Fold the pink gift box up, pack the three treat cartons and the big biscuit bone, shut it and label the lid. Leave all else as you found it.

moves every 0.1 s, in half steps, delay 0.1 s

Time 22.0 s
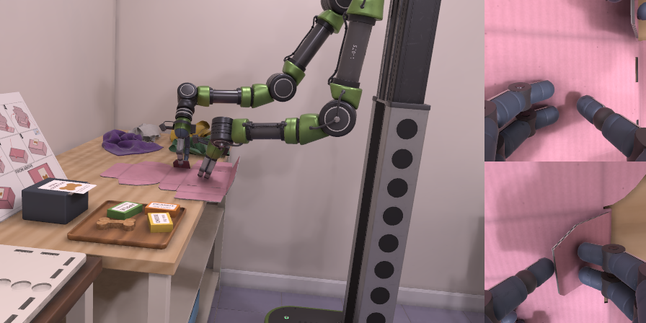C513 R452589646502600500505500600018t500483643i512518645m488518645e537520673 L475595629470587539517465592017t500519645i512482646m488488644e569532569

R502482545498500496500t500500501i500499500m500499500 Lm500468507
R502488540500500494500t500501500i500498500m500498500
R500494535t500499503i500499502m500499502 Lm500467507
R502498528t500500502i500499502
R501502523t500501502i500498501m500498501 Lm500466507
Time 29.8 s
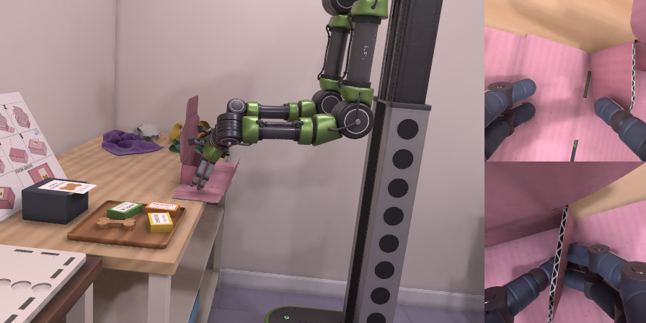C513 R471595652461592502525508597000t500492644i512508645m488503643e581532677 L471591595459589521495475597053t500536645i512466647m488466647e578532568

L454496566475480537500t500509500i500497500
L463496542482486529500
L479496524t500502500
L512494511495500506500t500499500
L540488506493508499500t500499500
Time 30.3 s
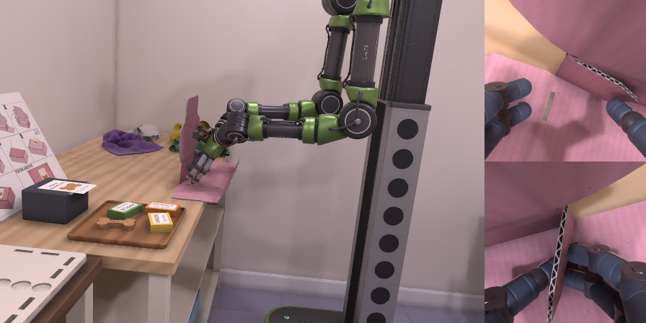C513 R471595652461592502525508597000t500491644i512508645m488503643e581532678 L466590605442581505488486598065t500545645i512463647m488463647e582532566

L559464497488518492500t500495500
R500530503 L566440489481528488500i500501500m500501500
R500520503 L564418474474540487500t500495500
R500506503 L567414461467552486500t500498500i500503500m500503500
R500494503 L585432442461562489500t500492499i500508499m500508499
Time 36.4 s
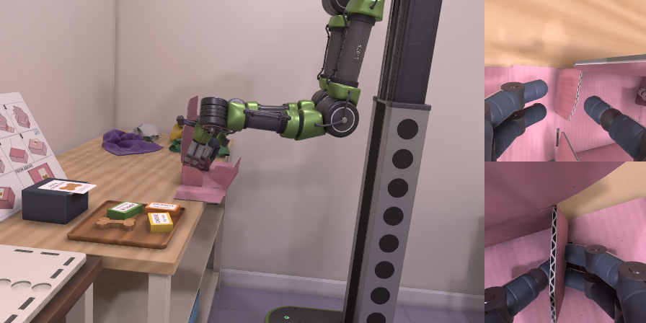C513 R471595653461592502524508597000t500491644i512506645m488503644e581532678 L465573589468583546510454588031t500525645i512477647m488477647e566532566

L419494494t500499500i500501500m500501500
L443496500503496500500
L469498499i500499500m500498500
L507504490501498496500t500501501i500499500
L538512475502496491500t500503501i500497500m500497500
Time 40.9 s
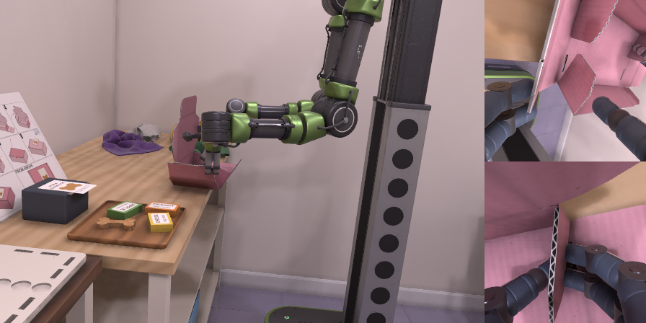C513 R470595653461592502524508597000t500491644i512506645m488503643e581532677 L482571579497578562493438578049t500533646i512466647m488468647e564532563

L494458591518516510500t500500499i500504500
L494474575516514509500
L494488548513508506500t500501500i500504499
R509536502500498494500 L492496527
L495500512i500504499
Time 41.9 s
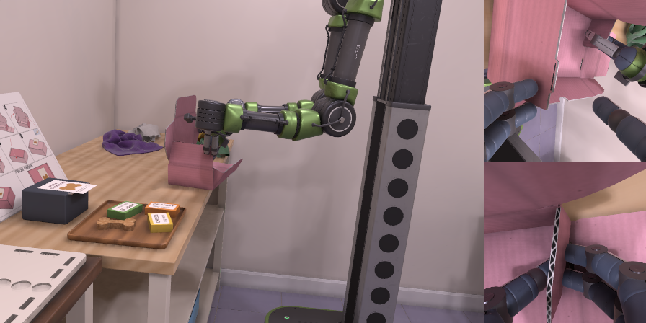C513 R470595653460592502525509597000t500490644i512506645m488502643e581532678 L481562597498571571507430571048t500533646i512468647m488468647e564532565

L494500543515506481500t500494499i500504499m500505499
L493506550519504476500
L494516546517500478500t500496499i500505500m500506499
L495524539515496481500t500496499i500506500m500507499
L498530536512492484500t500496499i500507499
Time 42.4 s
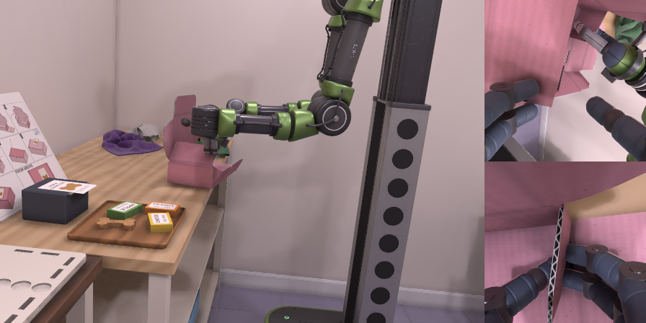C513 R470595653460592502525509597000t500491644i512506645m488502643e581532678 L481563603508564576499423564040t500527644i512470646m488469647e561531565

L499538534511492485500t500495499i500506499m500509498
L499544528505492488500t500495499i500506499m500509498
L493542507495490490500t500494499i500505500m500509499
L488538484486490495500t500494499i500505500m500509499
L483532471469488502500t500494499i500504500m500509499
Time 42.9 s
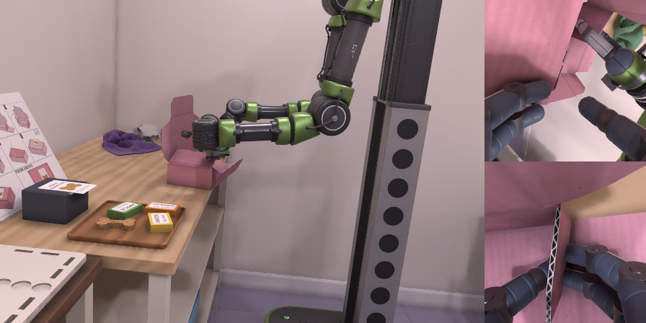C513 R470595653460592502525509597000t500490644i512506645m488502643e581532677 L482569608510561579489422562023t500519643i512481644m488477645e561531565

L481528467454488510500t500495499i500501500m500506499
L483524468439486517500t500499500i500496502m500500501
L484520473429486522500t500507502i500491503m500494502
L488518478428486524500t500512503i500487504m500489503
L489516482433488523500t500511503i500486504m500488503
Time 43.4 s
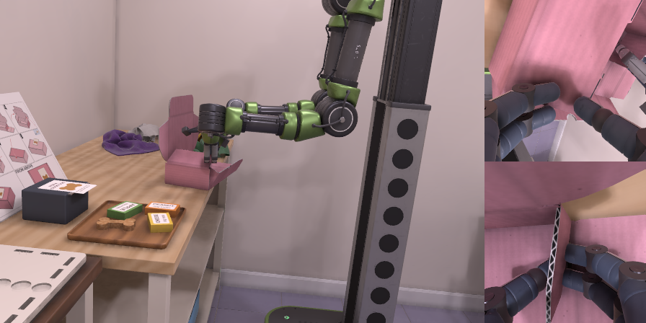C513 R470595653460592502525509597000t500490644i512506645m488502643e581532678 L479574602498584554489446583016t500518643i512486643m488484644e566532566

L491514486453492517500t500507502i500486504m500488502
Lt500505501i500489502m500492501
Li500496501m500498500
L497508497494498500500i500501500m500501500
Lm500502500
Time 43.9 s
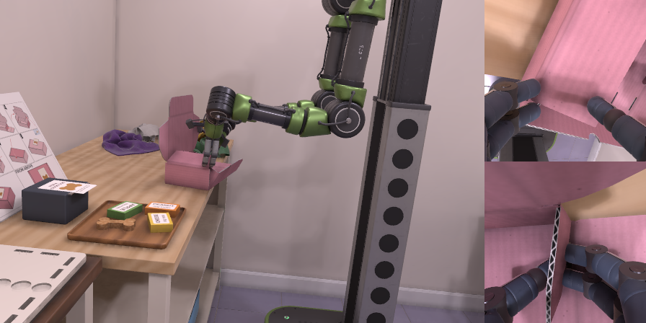C513 R470595653460592502524509597000t500490644i512506645m488502643e581532677 L478575599488594532489467594040t500528645i512471647m488471647e572532567

Lm500502500
L496508499t500503501i500499500m500499500
L496510496500502497500
L494510492504504496500t500506501i500496500m500496500
L492510488508506494500t500507500i500496499m500496499
L492510485511506494500
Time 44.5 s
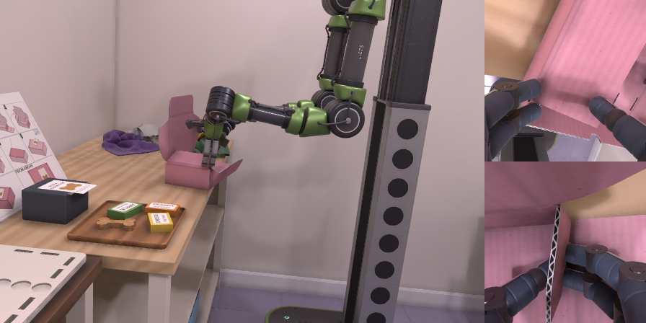C513 R470595653460592502524509597000t500490644i512506645m488502643e581532677 L478575599489594532489466594042t500530646i512471647m488471647e571532567

L492508485512506492500t500508500i500496500m500495500
L492506485512504492500t500507500i500496500m500495500
L494506486511500491500t500508500i500495500m500494500
L497504489511496491500t500507500i500495500m500495500
L501506490510490492500t500507500i500495500m500495500
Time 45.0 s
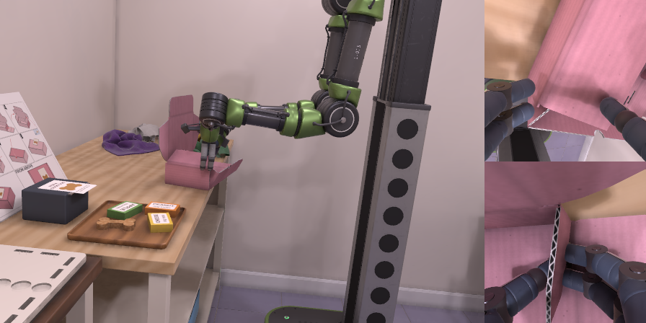C513 R470595653461592502524509597000t500490644i512506645m488502643e581532678 L477576596494591541491459591058t500540646i512465647m488465646e567532567

L504506490510482492500t500507499i500494500m500494500
L508506491508474491500i500495500
L510504492508468488500t500506499i500494500m500494500
L512504492508464488500t500504500i500495500
L514506494508460488500t500505500i500494500m500494500
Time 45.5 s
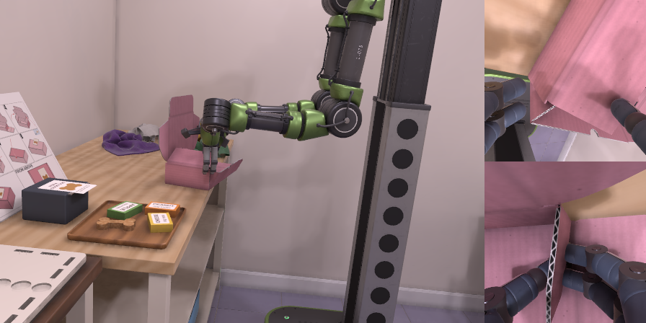C513 R470595653461592502524509597000t500490644i512506645m488502643e581532678 L478577594494589546477454586075t500550645i512458647m488457646e570532567

L514506494508460488500
L512506495509458490500t500504500i500495500m500495500
L513508498516454491500t500502501i500497500m500497500
L511512499525448493500t500500501i500499500m500499500
L509514505535448497500t500498501
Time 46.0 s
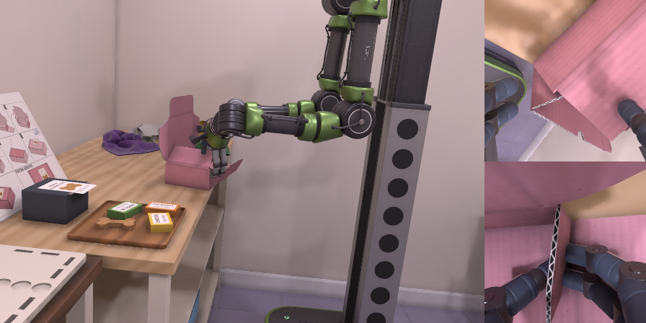C513 R470595653461592502524509597000t500490644i512506645m488502643e581532678 L481578593488586549451452573088t500556645i512451647m488451647e580532568

L506516508538452502500t500496500i500503500m500503500
L500512508529468507500t500495500
L495510506516484509500t500495500i500505500m500505500
L490506505506500514500t500495500
L488504505502508515500t500495500i500505500m500505500
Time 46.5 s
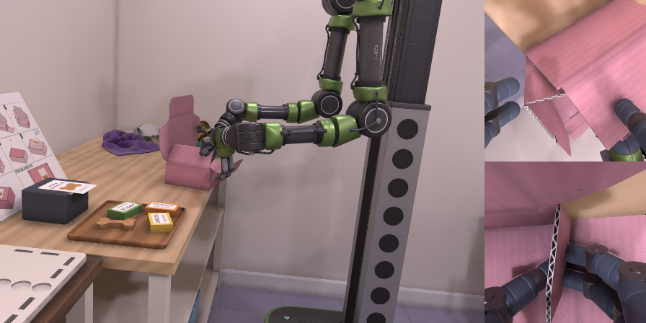C513 R470595653460592502524509597000t500490644i512506645m488502643e581532677 L482579594472574561435439545081t500551645i512453647m488453646e591531571

L486504506504514517500t500495500i500504500m500504500
L486504506504514517500t500495500i500505500m500501500
L488502505507516517500t500495500i500504500
L488502505507516517500t500495500i500505500m500499500
L486502504505516518500t500495500i500505500
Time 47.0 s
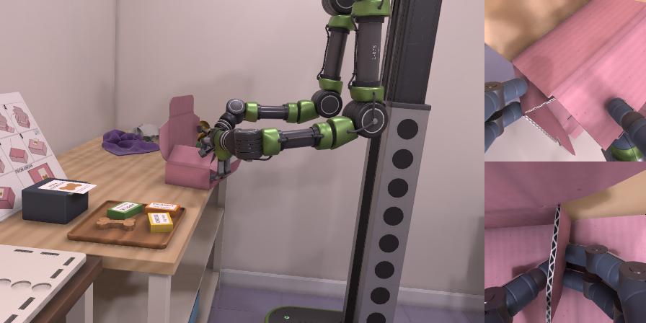C513 R470595653461592502524509597000t500490644i512506645m488502643e581532677 L480580595468569565446431548070t500545645i512460647m488456646e588532570

L486504506501516517500t500495500i500505500
L489504509485516514500t500495500
L491506516468518509500t500495500i500501500
L494508522449518503500t500495500i500499500
L497510521439518496500i500504499m500504500
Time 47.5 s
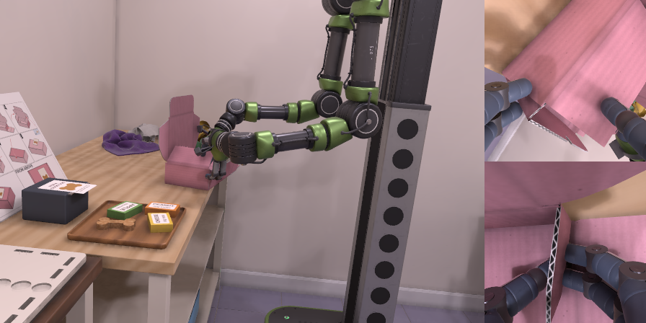C513 R470595653460592502525509597000t500490644i512506645m488502643e581532677 L478580596469568566459428556063t500539645i512463647m488455646e583532569

L498510517440516495500t500496499i500505499m500505500
L498508511447516496500t500495499i500506499m500506500
L496506504460514499500i500505500m500506500
L494504497470514500500
L494504495479518503500t500498500i500500501m500504500
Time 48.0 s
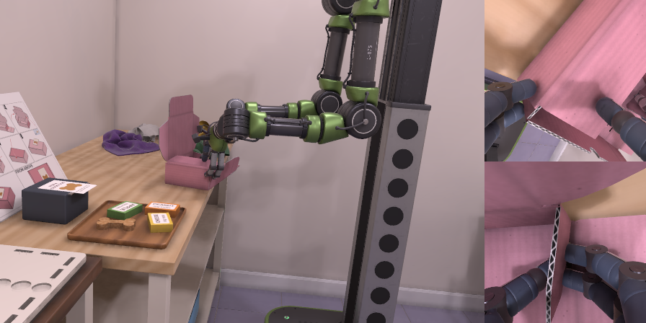C513 R470595653461592502524509597000t500490644i512506645m488502643e581532677 L479582598476588540466454582055t500535645i512468646m488458646e583532568

L490502493482526505500t500501501i500496501m500503500
L486504495488540508500t500502501i500494500
L480506498492550509500t500499501i500498500m500504500
L479506503496552510500t500497500i500502500m500502500
L481508507499548510500t500492499i500509499m500505500
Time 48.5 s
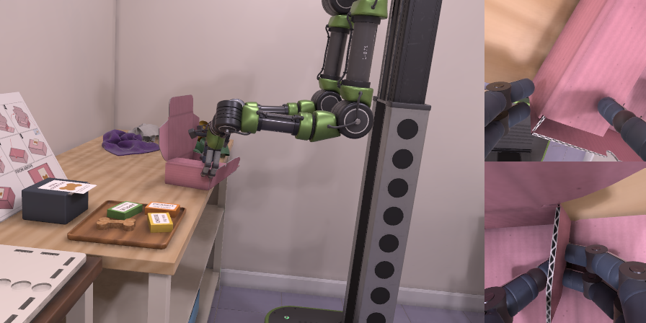C513 R470595653460592502524509597000t500490644i512506645m488502643e581532678 L477582597479592534485463592057t500537645i512465647m488462647e577532568

L482510511498544509500t500484496i500514497m500510498
L486512512498538509500t500476493i500519495m500517496
L489510509497526506500t500479495i500512497m500514497
Lt500506503i500490503m500498502
Lt500513504i500488503m500496502
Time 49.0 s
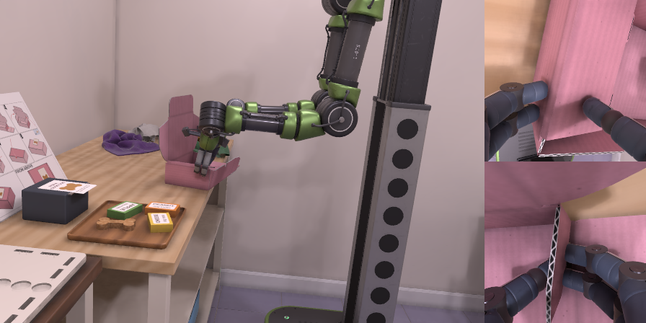C513 R470595653460592502524509597000t500490644i512506645m488502643e581532678 L475583599483591538514464592031t500523642i512478644m488472645e566532567

Lt500515504i500487502m500495502
Lt500510502i500496500
Li500501499
Lt500500499i500502500m500502500
Lt500492498i500504499m500506499
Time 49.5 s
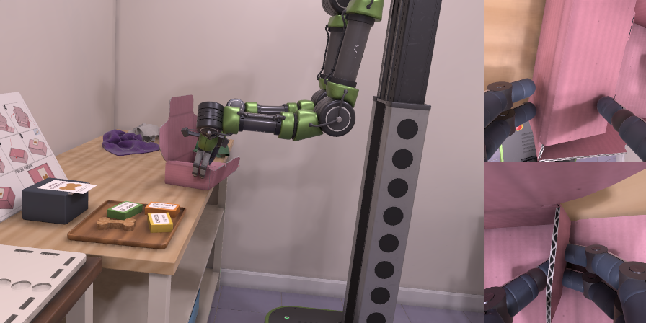C513 R470595653461592502524509597000t500490644i512506645m488502643e581532678 L474583599484591538516464592054t500538647i512467647m488467647e565532567

L496506502494504500500t500491498
L493518507482510502500
L491532510469516504500t500495500i500503500m500506499
L489544512462516506500t500495500
L489556509459512506500m500504499
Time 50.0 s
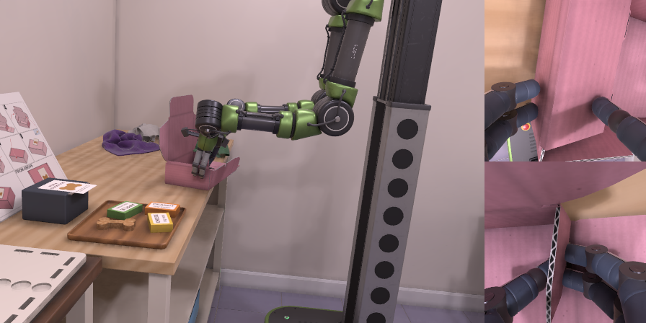C513 R470595653460592502524509597000t500490644i512506645m488502643e581532678 L474585600484593533521471593044t500532645i512470646m488470647e564532567

L493568505463506505500t500495500
L494574497469502504500
L495574493
L497572489
R492506500501500499500 L492506500500500497500
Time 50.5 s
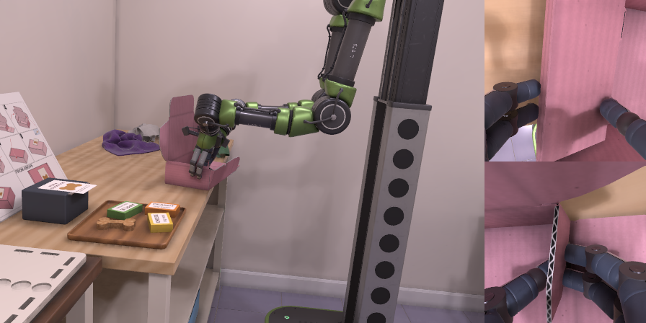C513 R470595653460592502524509597000t500490644i512506645m488502643e580532677 L472586600481596520528485595051t500539643i512471646m488471646e562531568

hold
hold
R494506500500500500500 L493506502492498503500
hold
R500508500
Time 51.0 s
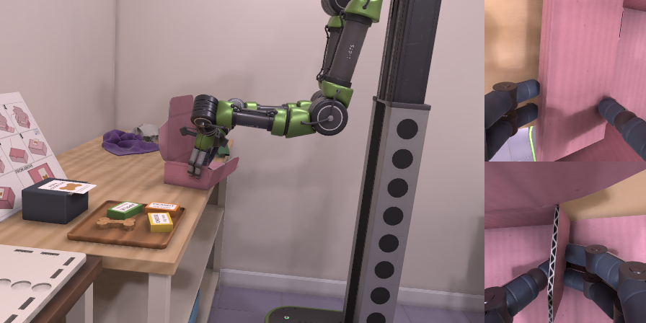C513 R469595653460592502525508597000t500491644i512506645m488503644e581533677 L471586601484596524528482594050t500538645i512471646m488470646e561532568

hold
hold
R500516500 L503504497499488499500
R501522499 L507500495501478496500t500492500i500501500m500503500
R503524500 L510494492504468493500t500498500i500496500m500497500
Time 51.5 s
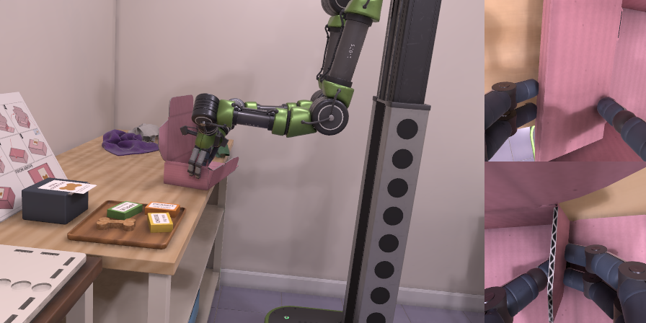C513 R469595653460592502525509597000t500490644i512506645m488503644e581532677 L472586601483596522527483595050t500537645i512470646m488469646e562531568

L514492491505464491500t500501500i500493500m500494500
L515490492505460491500t500507500i500488500m500489500
L517490493504458490500t500503500i500495500m500495500
L517494493502454489500t500510500i500491500m500491500
L518496495499452489500t500507500i500496500m500496500
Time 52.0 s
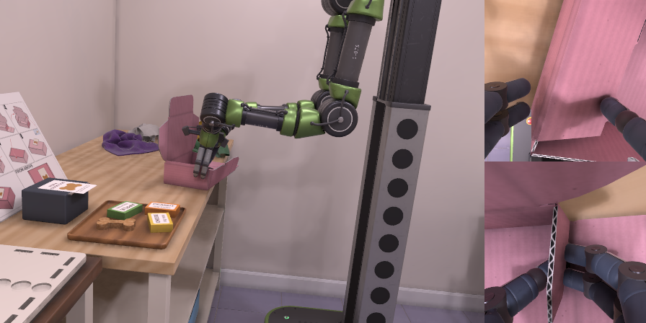C513 R469595653459591502525509597000t500490644i512506645m488503644e581532678 L474584599483596521503479598063t500541645i512461647m488461647e569532568

L517498496501448487500t500509500i500494500m500494500
L517498502503444484500t500503500i500499500m500499500
L514498505506446484500
L512500511509454484500t500497500i500503500m500504500
L503500511508474491500t500495500
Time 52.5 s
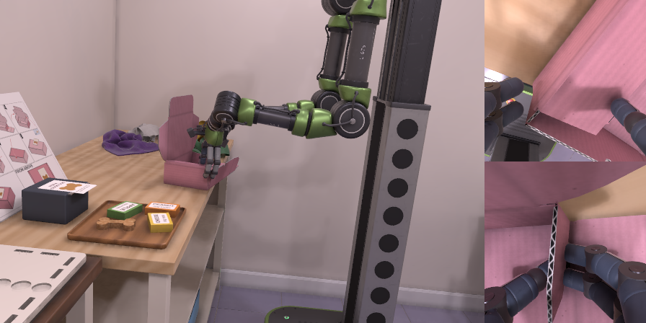C513 R469595653459591502525509597000t500490644i512506645m488503644e581532678 L478583599486597517467479592076t500549645i512456647m488456647e577532567

L496502507505494497500t500495500i500505500m500505500
L490502505503510503500t500495500
L489502503500518506500t500495500i500505500m500500499
L489502503500520506500t500495500
L489504503496520504500t500495500i500501500
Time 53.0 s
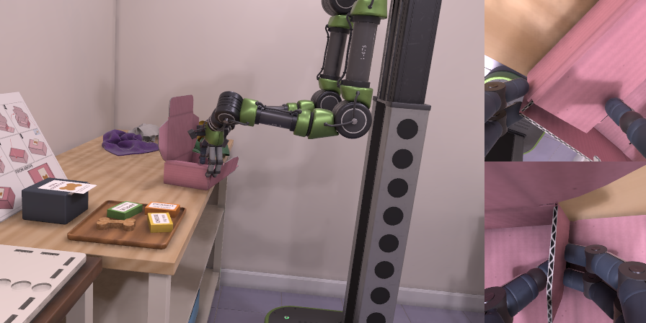C513 R469595653459591502525509597000t500490644i512506645m488503644e581532677 L478583600487597520460477589066t500543645i512461647m488460647e578532567

L489510503485514502500t500495500
L490518505470506497500t500495500i500499500m500500501
L493526505460498494500t500495500
L495532503456492490500t500495500
L496534502461488489500t500499500i500501500m500501500
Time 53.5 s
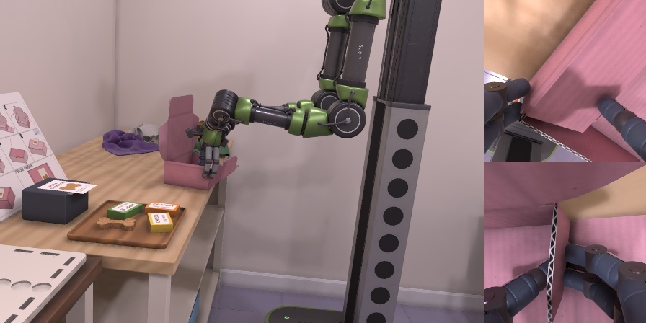C513 R469595653459591502525509597000t500490644i512506645m488503644e581532678 L476585601488599509468488594061t500538645i512462647m488457647e574532568

L496534499470486489500t500491498i500509499m500509499
L497526497480490493500t500484496i500514498m500514498
Lt500490498i500509499m500509499
Lt500491499i500506499m500510499
Lt500491499i500506499m500511499
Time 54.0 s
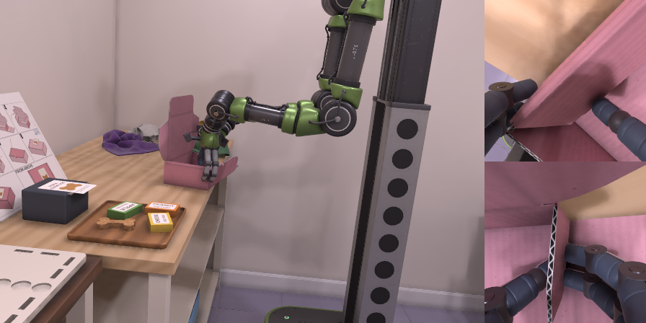C513 R469595653459591502525509597000t500490644i512506645m488503644e581532677 L476590600494599489461508592051t500532644i512468646m488460646e569532569

Lt500489498i500507499
Li500508499
Lt500488498m500512499
R503528500 L501504499504498501500t500492499i500505499m500510499
R503532500 L503498497510498504500t500500501i500499500m500506500
L504494496514498505500t500505501i500496500m500503500
L504488496517500505500t500508501i500493501m500501501
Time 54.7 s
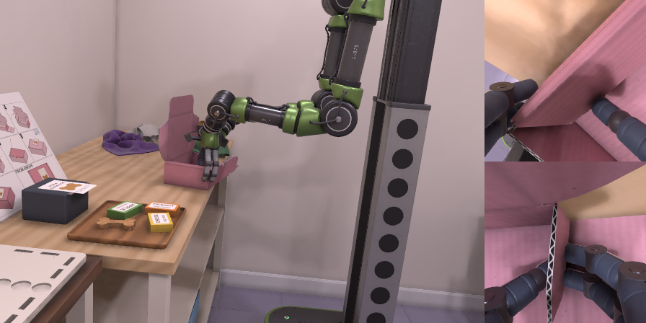C513 R469595653459591502524509597000t500490644i512506645m488503643e581532677 L476590600493599490461506592050t500532645i512468646m488461646e570532569

L503486494519500506500t500508501i500492501m500500501
L501484496519500506500t500507500i500495500m500499500
L501484496520498507500t500507500i500496500m500497500
L503482497519494509500
L506478500519486509500t500504500
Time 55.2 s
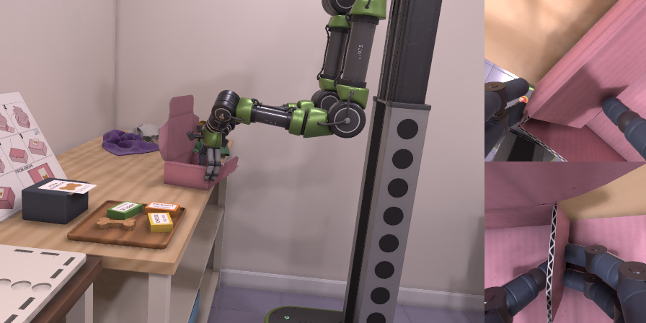C513 R469595653459591502524509597000t500490644i512506645m488502643e581532677 L477587600489599503461493592065t500543646i512460647m488461647e575532568

L506474503517478508500t500497500i500501500m500501500
L502478504514486505500t500495500i500504500m500504500
L496488504510496504500t500487499i500509499m500510499
L492496503506508503500t500497500i500503500m500503500
L489500503503514503500t500498500i500503500m500503500
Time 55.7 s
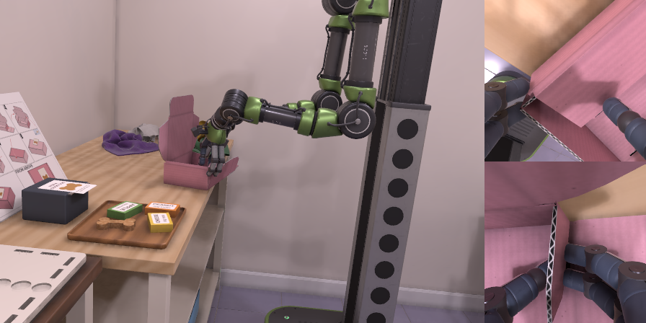C513 R469595653459591502524509597000t500490644i512506645m488502643e581532677 L478582600483598513454481586061t500540645i512462647m488462647e581532567

L488500505503516503500t500494499i500508499m500506499
L488500505503518503500t500487497i500513498m500511498
L488500505503518503500t500480495i500519496m500517496
L486500506503518503500t500484495i500520496m500515496
Lt500507502i500506500m500497501
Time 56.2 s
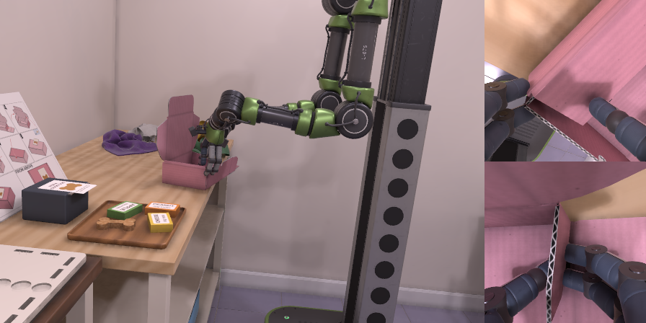C513 R469595653459591502525509596000t500490644i512506645m488502643e581532677 L477582600483597516463478590043t500526643i512462646m488470645e578532567

L492502509499508499500t500513505i500508501m500493503
L493508510483502495500t500516505i500509500m500492503
L493514510464498489500t500503502i500503500m500498501
L492518509448494486500t500490498i500508499m500507499
L492520509441492482500t500479494i500515497m500515496
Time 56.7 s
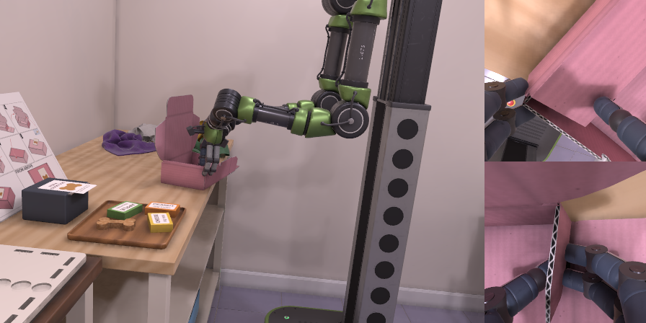C513 R469595653459591502525509596000t500490644i512506645m488502643e581532677 L476583600485598511467485593053t500534646i512460647m488468647e575532568

L493522505438490482500t500472490i500523496m500522494
L493520505441488485500i500522496
L493514505458490489500t500488496m500513497
L493508505476494494500t500499502i500515498m500506500
Lt500506505i500511499m500502501
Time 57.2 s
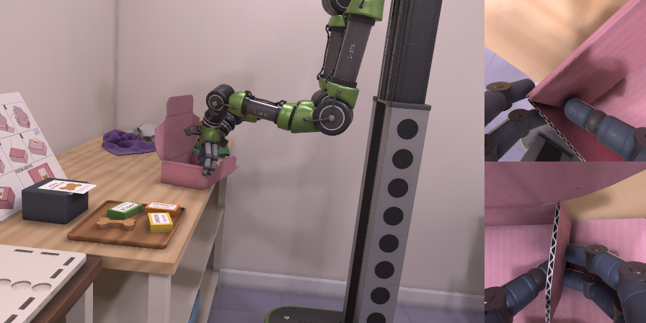C513 R469595653459591502525509596000t500490644i512506645m488502643e581532677 L476586600496596473461524589016t500507637i512466646m488483643e566532571

Lt500509505i500508499m500499501
Lt500510504i500506499m500497501
Lt500508503i500505499m500497501
Lt500507502i500505499m500497501
Lt500505502i500505500m500497501
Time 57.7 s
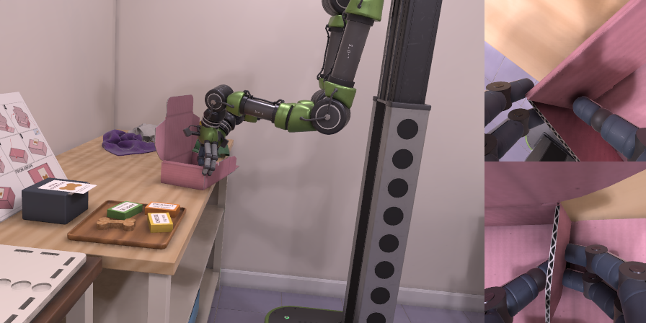C513 R469595653459591502525509596000t500490644i512506645m488502643e581532677 L476586600497595469460528587027t500516643i512465647m488481645e564532572

Li500504500
Lt500503501
Lm500498500
hold
R506526503 Li500504499
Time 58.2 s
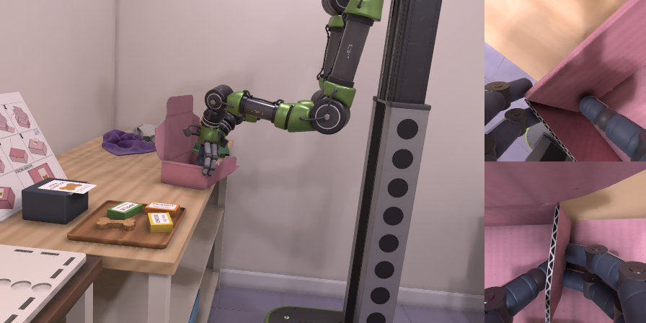C513 R469595653459591502525509596000t500490644i512506645m488502643e581532678 L476586600497595469460528587034t500522645i512464647m488478646e564532572

R506518503 Lt500501500
R506512503
R504512501
Lt500501501
hold
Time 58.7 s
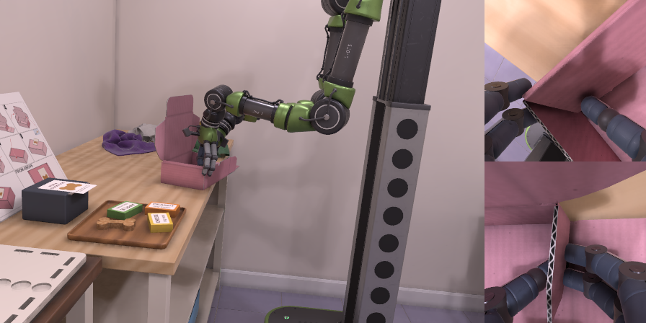C513 R469595653460591502525509596000t500490644i512506645m488503644e581532678 L475587600498595469460528587036t500523645i512463647m488476646e564532572

hold
R503522500 L498500493503516503500t500499500i500506500m500501500
R503528500 L496500486506530505500t500495498i500509499m500505499
R503530500 L496502483499534504500t500488496i500514498m500510498
L496506486489528503500t500482493i500517496m500515496
L494512492480518501500t500479490i500519495m500517494
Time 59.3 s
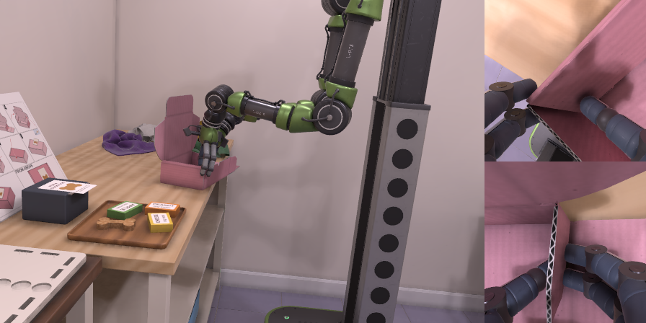C513 R469595653459591502525509596000t500490644i512506645m488502643e581532677 L475586599492595471470526592028t500520644i512469646m488479646e566532571

L494516495476508500500t500484493
L494518497477498498500t500488495i500518495m500514495
L494520497483488498500t500493499i500518495
L495522493490480496500t500493499i500518495m500512497
L494526489497472495500t500493498i500519494
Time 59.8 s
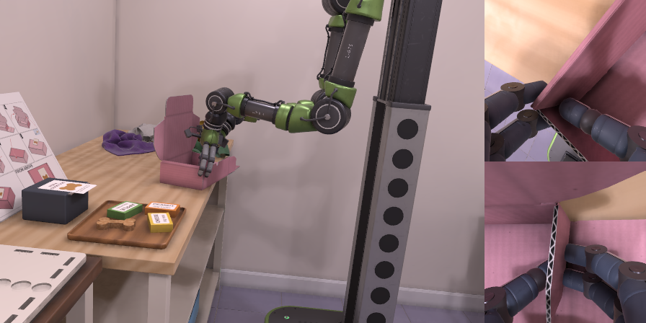C513 R469595653459591502525509596000t500490644i512506645m488502643e580532677 L475588597490591459475538589003t500504638i512478645m488490642e564531572

L495530485503464494500t500491496i500517495m500512496
L495534482507462495500
L495534482505470497500
L498530482503480497500
hold
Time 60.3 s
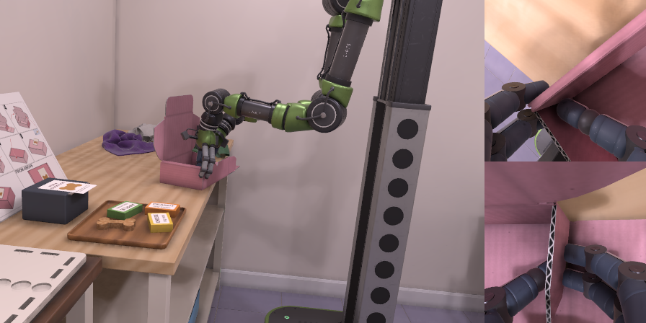C513 R469595653459591501525510596000t500490644i512506645m488502643e580532678 L475589597500591460458537583001t500502637i512479645m488490644e561531573

hold
L498526485
hold
hold
L499518483514504502500
L500512482530510505500
